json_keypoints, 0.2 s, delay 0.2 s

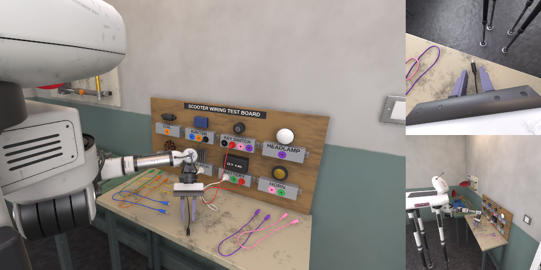R 617 -30 53, -49 -30 -82, -53 85 1, 26. Base. Camera 84 -361 563, 84 44 -30, 47 -88 3
{"arm": {"points": [676.0, 5.9, 150.8, 628.8, -49.7, 52.7, 604.6, -10.4, 53.0]}, "base": [0.0, 0.0, 0.000]}

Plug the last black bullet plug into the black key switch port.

{"arm": {"points": [673.9, 3.8, 144.3, 626.8, -50.9, 45.7, 602.8, -11.5, 46.1]}, "base": [0.2, 0.0, 0.000]}
